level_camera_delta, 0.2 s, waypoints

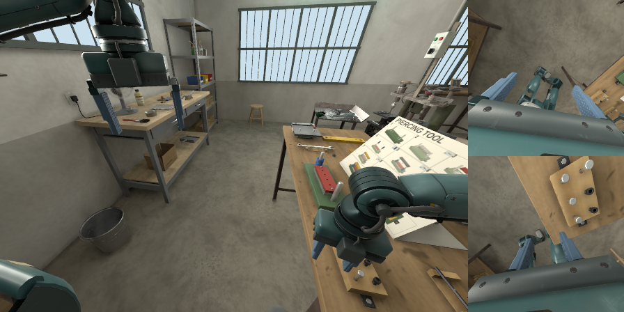R 219 383 178, 0 100 1, 92 0 -40, 52. L -171 112 300, 0 100 1, 97 0 24, 110. Base. Camera 473, 0 53 85, 100 0 0

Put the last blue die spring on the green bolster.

B491468526
